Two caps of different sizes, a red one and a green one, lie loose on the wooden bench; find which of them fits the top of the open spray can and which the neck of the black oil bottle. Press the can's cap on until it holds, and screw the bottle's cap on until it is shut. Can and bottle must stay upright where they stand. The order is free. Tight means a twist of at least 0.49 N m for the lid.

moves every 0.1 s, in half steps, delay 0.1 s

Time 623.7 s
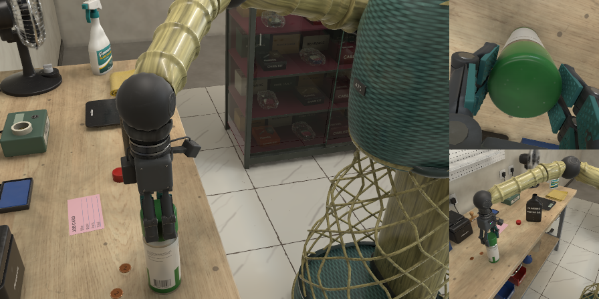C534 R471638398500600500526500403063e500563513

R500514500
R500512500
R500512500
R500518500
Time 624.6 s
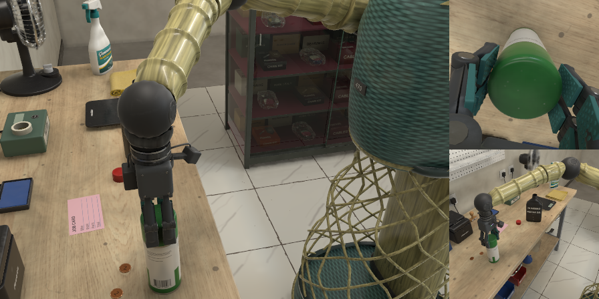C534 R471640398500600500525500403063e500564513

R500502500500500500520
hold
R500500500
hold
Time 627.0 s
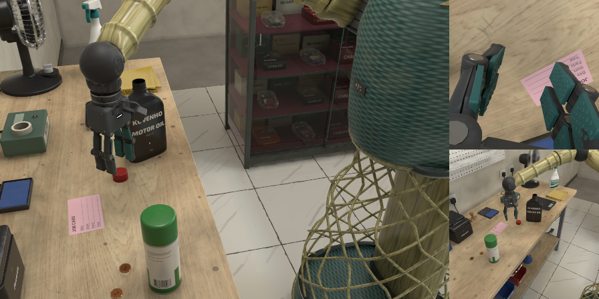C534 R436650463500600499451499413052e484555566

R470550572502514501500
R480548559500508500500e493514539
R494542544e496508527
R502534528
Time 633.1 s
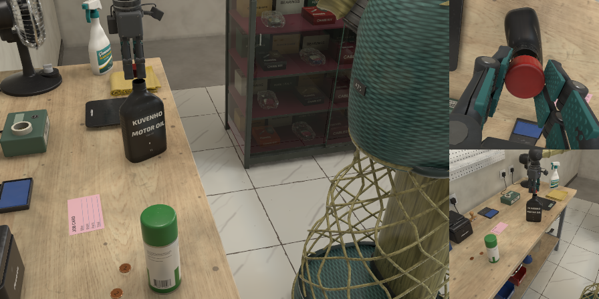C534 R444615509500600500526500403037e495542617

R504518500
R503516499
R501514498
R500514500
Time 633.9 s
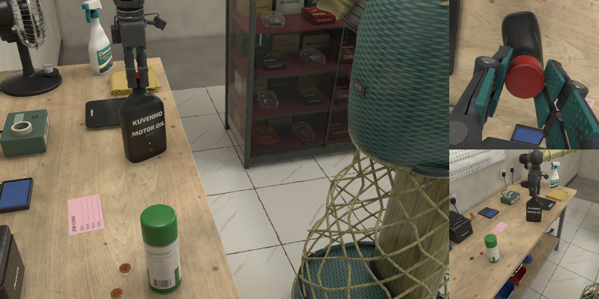C534 R445620509500600500526500403037e494544617

hold
R500504500
R501516498
R501530498
R500534500
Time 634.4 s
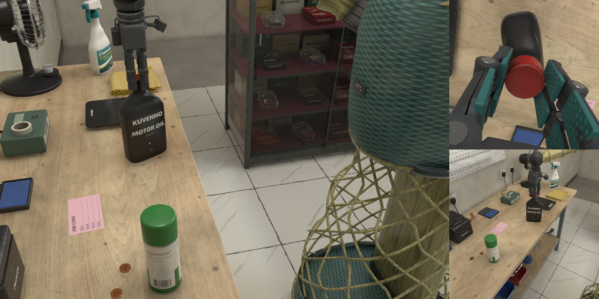C534 R445623509500600500526500403037e494544617

R500534500500504500500
R500536500500514500500
R498534499500528500500
R498534499501546498500
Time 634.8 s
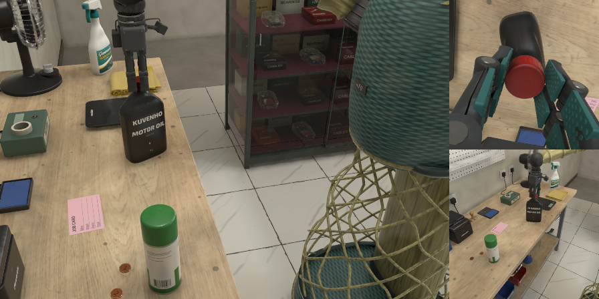C534 R445623509500600500521500402037e493545617

R498534499501562498500
R499534497501568498500
R498534499501570498500
R498534499499570497500
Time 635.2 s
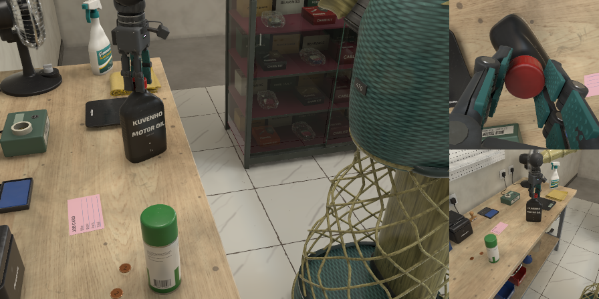C534 R445623509500600501474500404037e495541615

R498532499498570499500
R498534499500570500500
R498534499501570498500
R499532497501570498500
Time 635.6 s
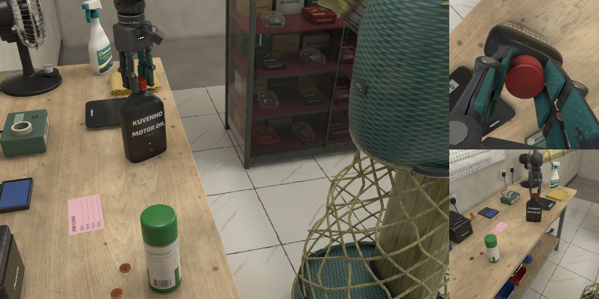C534 R445623510500600500429500430037e497537614

R498532499501570498500
R498534499501568498500
R498534499501568498500
R498534499501570498500
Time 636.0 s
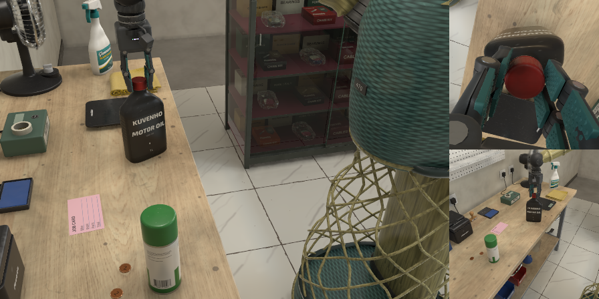C534 R445623510501600500403501474037e499532611

R498534499501570498500
R496534498501570498500
R497534501499570497500
R497534501500570500500
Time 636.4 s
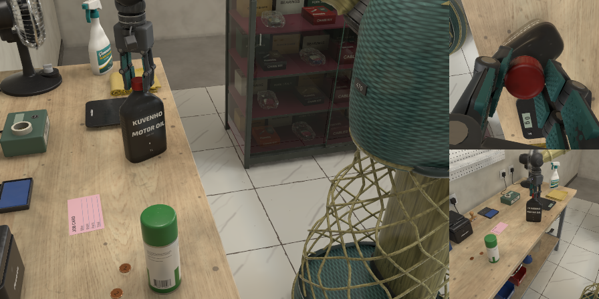C534 R445623510501600499402501520037e502527608

R497534501501570498500
R496534500501570498500
R497534501501570498500
R497534501499570497500
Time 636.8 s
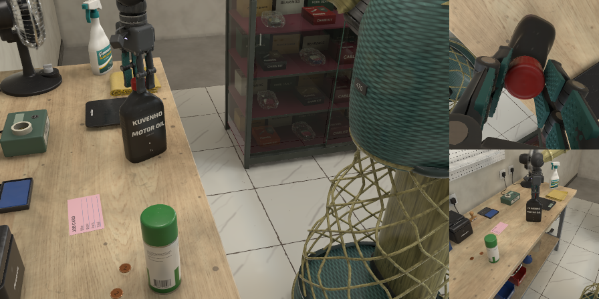C534 R445624510499600499430501571037e505521604

R497534501499570497500
R497536501500570496500
R497536501500568496500
R497534501499568497500
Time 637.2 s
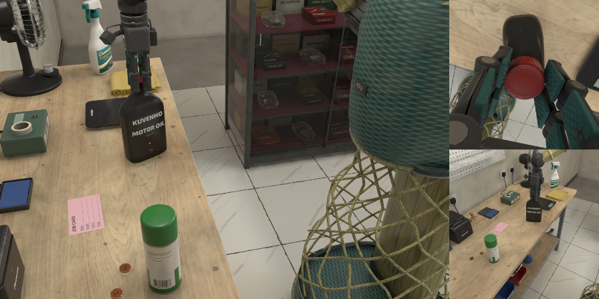C534 R446624510499600498474501597037e509515599

R497534501499570497500
R497534501499570497500
R496534503499570497500
R498534504499570497500
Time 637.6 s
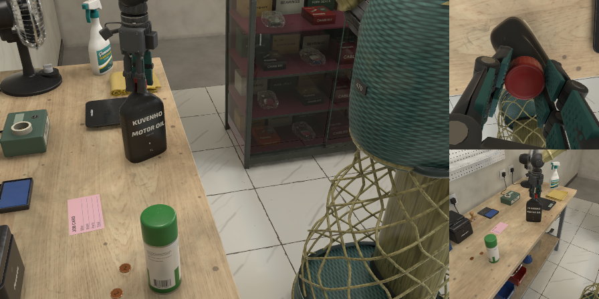C534 R446624510498600499526501597037e514509591

R498534504499570497500
R498536504501570498500
R499534502501570498500
R499534502499570497500
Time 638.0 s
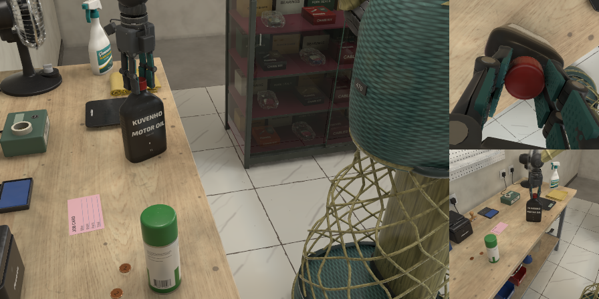C534 R445624509498600501571501571037e519504582

R500534504499570497500
R500534504499568497500
R502534501499548497500
R501532498500522500500
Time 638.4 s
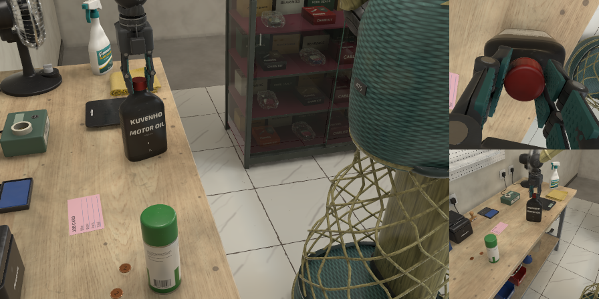C534 R445624510499600502594500534037e523500572

hold
R500530500
hold
R500532500
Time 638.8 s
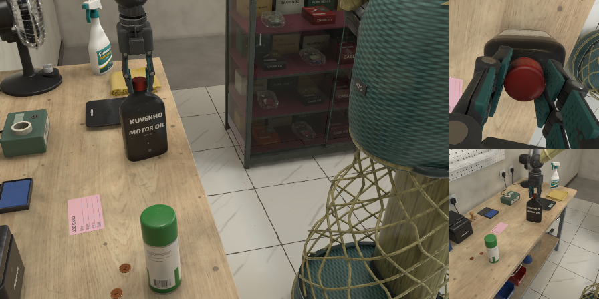C534 R445624510499600502597500526036e524500570

R498534499
R498536499498508499500
R500536500498514499500
R500536500498514499500
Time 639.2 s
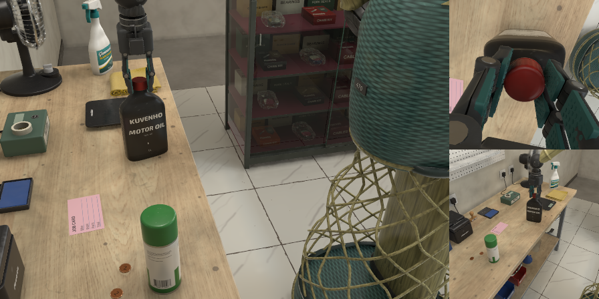C534 R445624510499600502597500523036e524500570

hold
hold
R498500499e496502513
R498498499500504500521e492504527
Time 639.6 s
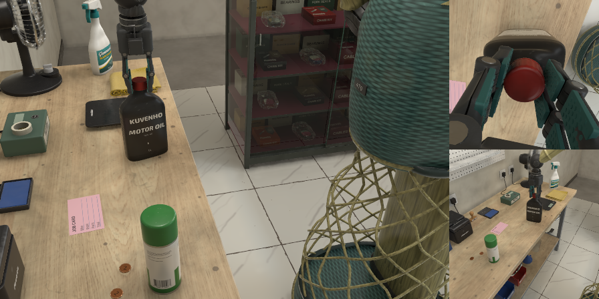C534 R445625510499600502598500520036e524500570

R500498500e491504523
hold
hold
R501498498
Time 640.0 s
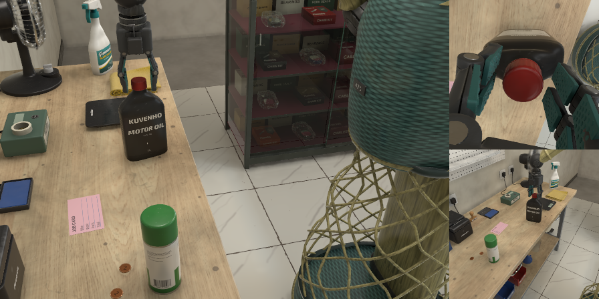C534 R445624510499600502598500519057e523500573

R500486500e495502520
R500470500e492504540
R501456503e490506553
R500446500e489510559
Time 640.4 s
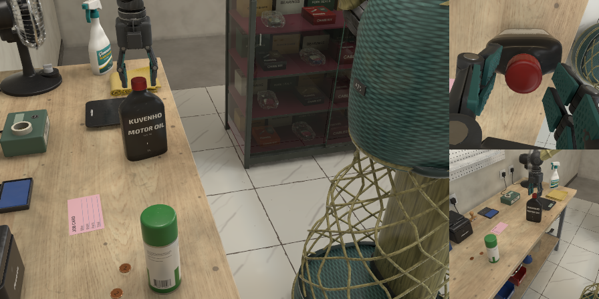C534 R445620510499600502598500518058e522501578

R501444498e491510556
R500450500e492510545
R500462500e493508534
R500474500e493508523
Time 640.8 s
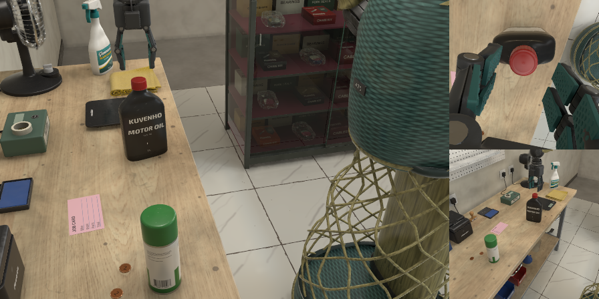C534 R445608510499600502598501519057e521502590

R501486498e497504512
hold
hold
hold
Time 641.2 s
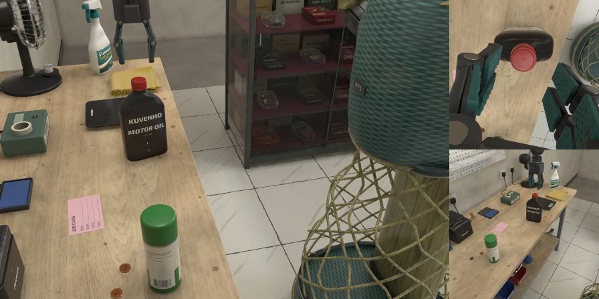C534 R445605510499600502598500519057e520503593

hold
hold
hold
hold
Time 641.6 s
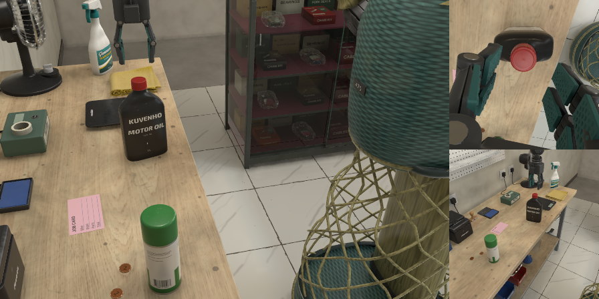C534 R445606510499600502598500519057e520503593

hold
R500500500
hold
hold
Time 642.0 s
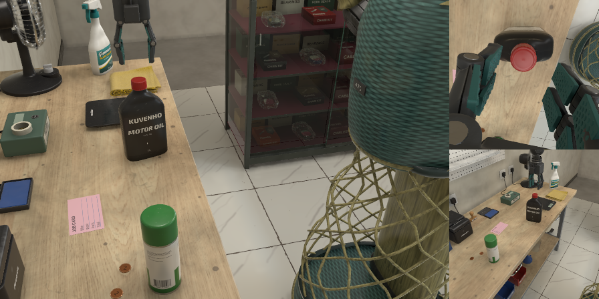C534 R445606510499600502598500519057e520503593

done
